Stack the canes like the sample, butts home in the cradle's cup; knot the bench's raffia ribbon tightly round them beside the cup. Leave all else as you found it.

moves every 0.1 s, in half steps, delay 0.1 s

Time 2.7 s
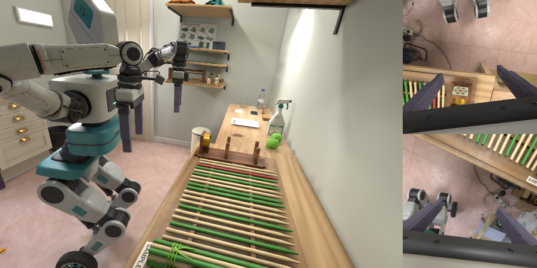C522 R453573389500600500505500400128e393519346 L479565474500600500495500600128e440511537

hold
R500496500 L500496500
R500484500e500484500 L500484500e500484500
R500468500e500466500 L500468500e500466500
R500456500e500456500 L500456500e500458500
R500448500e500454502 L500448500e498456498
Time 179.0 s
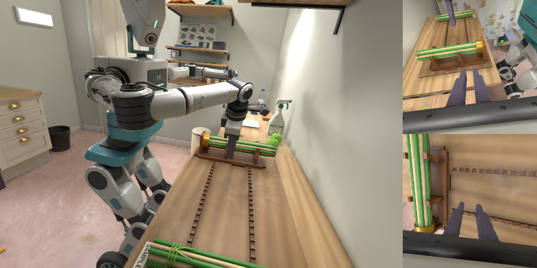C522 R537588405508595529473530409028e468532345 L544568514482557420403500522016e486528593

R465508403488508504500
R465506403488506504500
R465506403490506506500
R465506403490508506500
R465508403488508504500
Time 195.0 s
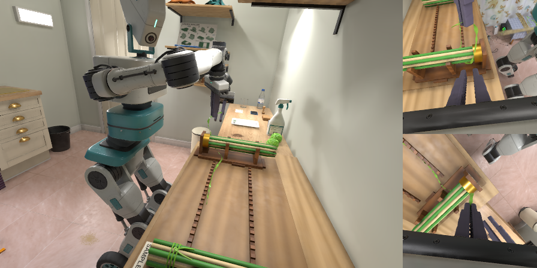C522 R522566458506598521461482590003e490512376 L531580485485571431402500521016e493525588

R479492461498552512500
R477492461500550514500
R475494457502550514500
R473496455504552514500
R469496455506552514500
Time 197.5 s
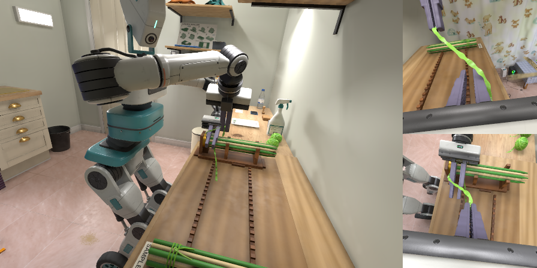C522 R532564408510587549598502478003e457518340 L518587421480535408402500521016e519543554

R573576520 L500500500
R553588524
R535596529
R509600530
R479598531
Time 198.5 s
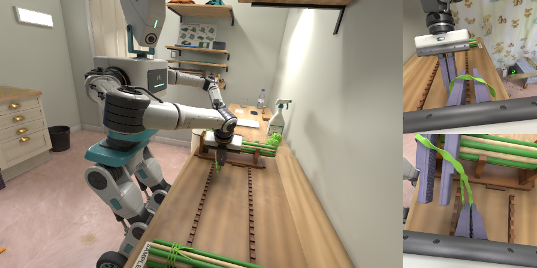C522 R530607421511587549598500478003e466533344 L518587421480535408402500522016e519543554

R397500519510500500500
R399482525516500498500
R405464531522498495500
R417450533526498495500 L500506504510500498500
R437442530526498497500 L504516512528500495500
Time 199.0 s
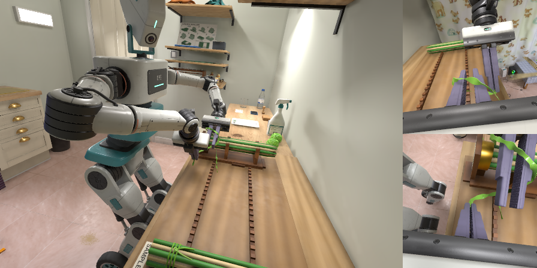C522 R502603428514578561598499478003e445534334 L518588421480536409402500522016e519543554

R461452521518498497500 L509524518542500491500
R484476510 L511530522548500489500
R496494502504500500500 L513532526552500488500
R500500500 L515532530552500488500
L513532530552500488504
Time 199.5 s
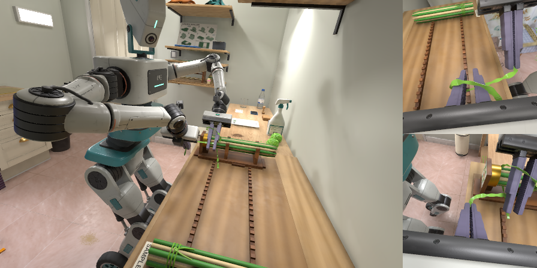C522 R495595431515571569598500478003e433534331 L520594426484567428402500522016e520511539

L511532530552500488500
L513532532552500488500
L513532532550500486500
L511530532548500487500
L511528530546500489500e476502423
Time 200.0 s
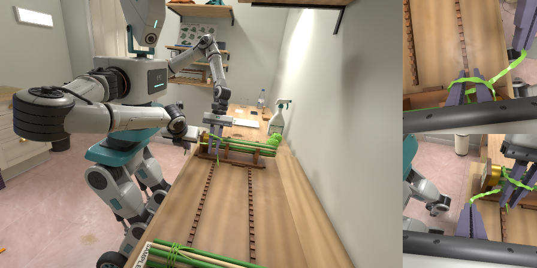C522 R495595431515570569598500478003e433534331 L524604436494596472402500521019e510491511

L509520522534500493500e493516452
L502510510516500498500e497510478
L500502502
hold
hold
R514508492 L510506504504490498500e504510494
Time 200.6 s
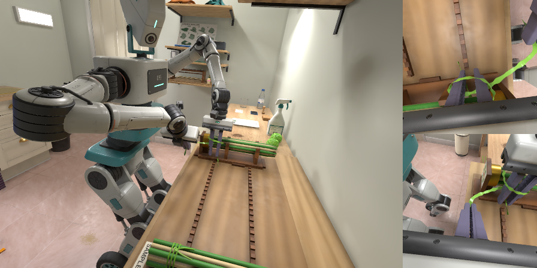C522 R495595431515570569598500478003e433534331 L526607439498600492402500521020e507492499

R524514485 L522512505510482498500e508520490
R518512489 L524516505512482500500e512528488
L520518505510484500500e514528492
L510522504504490498500e512524496
L504524500e510520500
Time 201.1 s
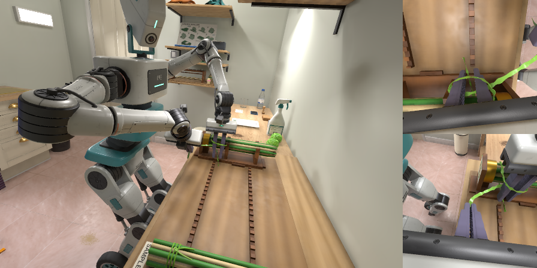C522 R499597429515570569598500478003e435535331 L530610441499600500400499508019e510497497

L502516500e506512500
L502504500500500500500e502504500
Le500500500
R500500500 L500502500500500500490
L500502500500500500490
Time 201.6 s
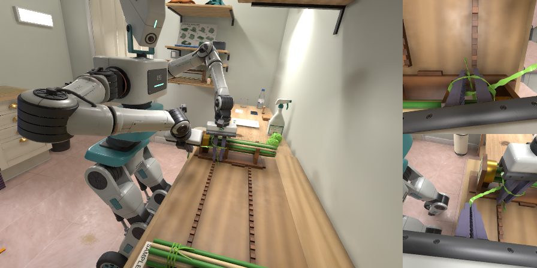C522 R498597429515570569598500478003e435535331 L531613441500600500400500506019e511500497

L500502500500500500490
hold
L498502500500500500495
L498502500500502500495
L500502500500502500495
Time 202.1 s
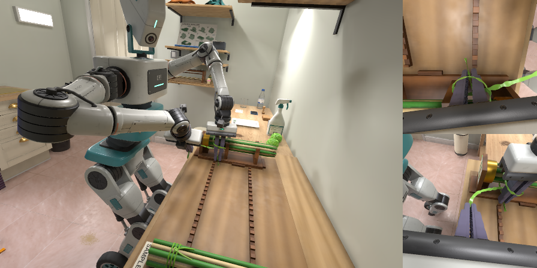C522 R498597429515570569598500478003e435535331 L531613441500600500400500506009e511500496

hold
L500502500
hold
hold
hold
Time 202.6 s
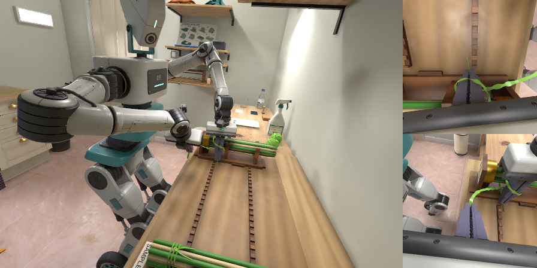C522 R498597429515570569598500478003e435535331 L531613441500600500400500507003e511500496

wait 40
L500502500500500500503
hold
L500502500500500500495
hold
hold
hold
hold
hold
R504500498 L496480492498490502500e504498512
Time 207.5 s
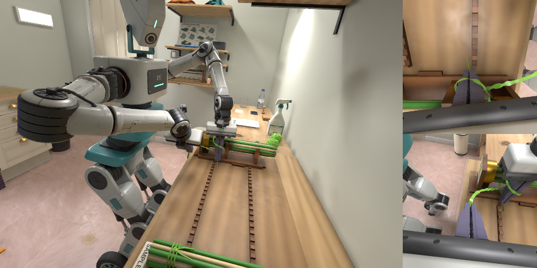C522 R498597429515570569598500478003e435535331 L531613441500600500400500507002e511500496

R508498496 L491460482494480502500e507492524
R508496494 L485452480490462504500e507486532
R508498494 L481452483488444508500e501478530
R512498494 L486454490488436510500
R512498494 L490458500492434510500
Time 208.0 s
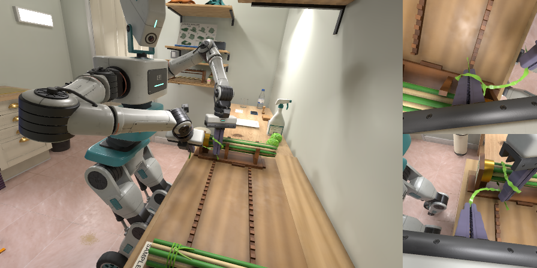C522 R500597428515570569598500478003e435535332 L527602437497600492404495472002e511497502

R514496492 L494462510494434510500
R514496494 L494462514494434510500e489468534
R516496496 L496462516494434512500e493474542
R516496496 L497464518494434514500
R518496495 L499466522494436516500e491478544
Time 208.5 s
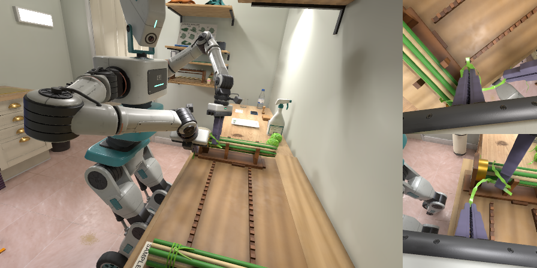C522 R505596426515570569598500478003e437535332 L526592440495598483441483421002e508487511

R518496497 L499468524495436518500e500488554
R518496501 L501470528495436520500e504496562
R518496501 L503472530493438520500e504502568
R516496500 L503476534491438522500e504506574
R516496500 L503478536491438524500e504512578
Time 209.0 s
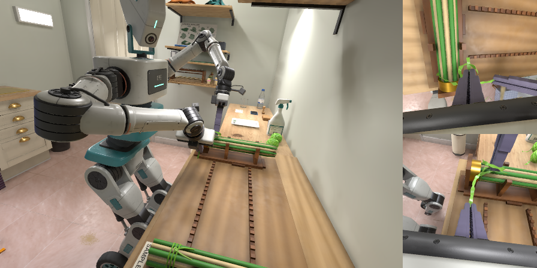C522 R509595426515570569598500478003e441534333 L526583447491595471501471404002e507484527

R516496500 L505480536493438526500e502520578
R518498497 L505484538493438526500e498524576
R518498497 L505486540493440528500e498530578
R514498498 L505490540493442530500e498540580
R514502494 L507496542495442532500e496542572
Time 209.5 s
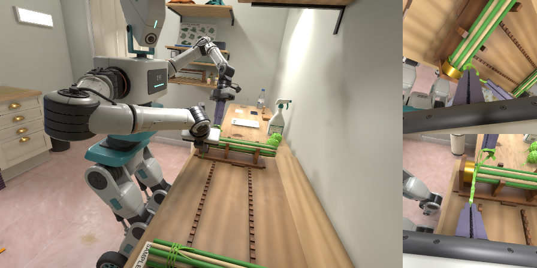C522 R514594425515570569598500478003e444534334 L527578458489590457561472426002e507490549

R512502494 L507500546495442534500e490546574
R510502494 L510504550495442534500e484552579
R510502496 L510512560495446534500e478558579
R508502498 L516524572497458526500e470562579
R506502494 L519538583498472516500e466566571
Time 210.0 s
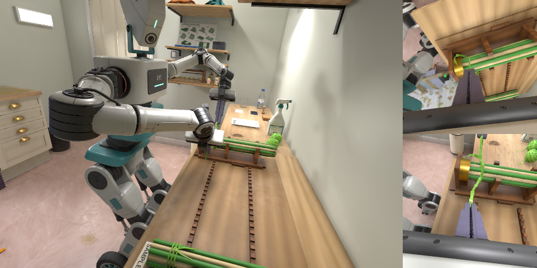C522 R517594424515570569598500478003e446534334 L530580473488583446595494470002e503503571

R505506482 L519550587508486508500e472556553
R505512472 L519556583522498497500e485532526
R503510480 L514556566538502491500e508502494
R500504492 L511548546546500491500e525488473
L507528524532500493500e523486473
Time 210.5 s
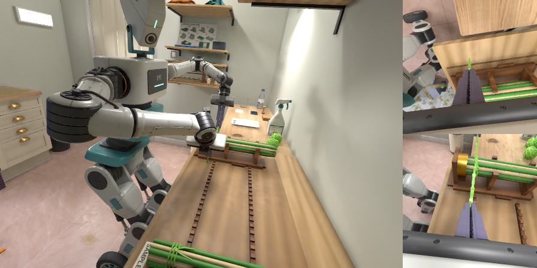C522 R518596420515570569598500478003e445535334 L534592493491590457598500479002e498515582

hold
hold
hold
hold
hold
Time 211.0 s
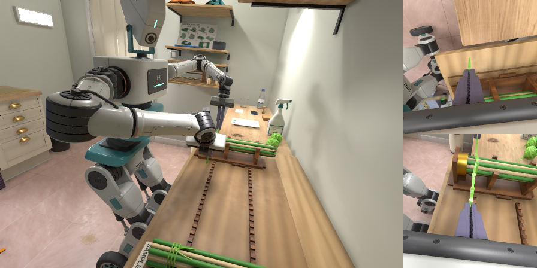C522 R518596419515570569598500478003e445535334 L535596496493595470598500479002e501513578

R500500498 L500500502
R498500494 L502502506
R498502490 L502502510
R498502490 L502502512
R498502488 L502502512
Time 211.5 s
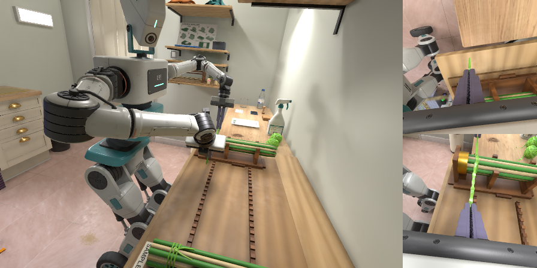C522 R518596418515570569598500478003e444535334 L535596497493595470598500479002e501514579

R498502488 L502504510
R498504488 L502504510
R498504488 L502502512
R498502488 L502502514
R498502486 L504504514
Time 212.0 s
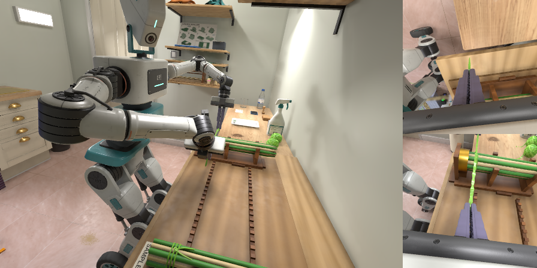C522 R517597415515570570598500478003e442536333 L535597500493595469598500479002e499515581

R498504484 L504504516
R499506482 L505504518
R502500500 L500500498
hold
L500500500502500500500
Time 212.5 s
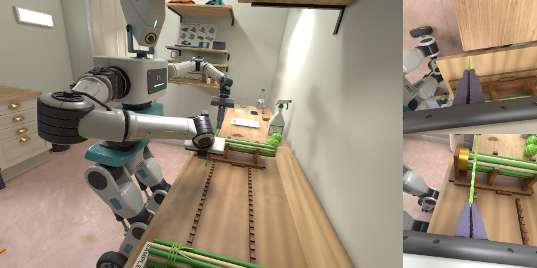C522 R517597415515570570598500478003e442536333 L536597500493595468598500479002e499516581

hold
L500500502
hold
R500500496 L502500504502500498500
R500500492 L502500510
R500502486 L502500514
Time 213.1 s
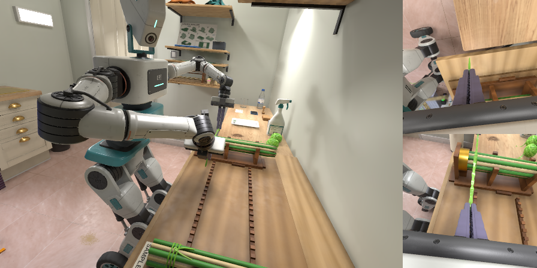C522 R517597415515570569598500478003e442536333 L536597500494595469598500479002e499515581

R497502482 L505502518
R497502482 L505504518
hold
hold
R502504496 L502504504
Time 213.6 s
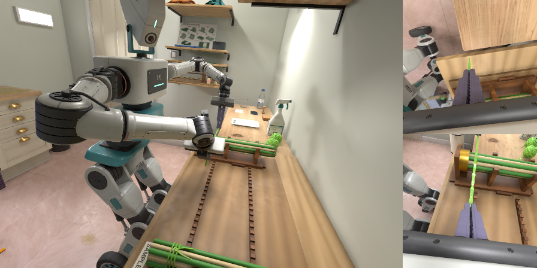C522 R517596415515569571598500479003e441536333 L536597501494594467598499478002e498516582

R504504508496500502521 L498504492506500500521
R504500508 L498502492
hold
hold
hold
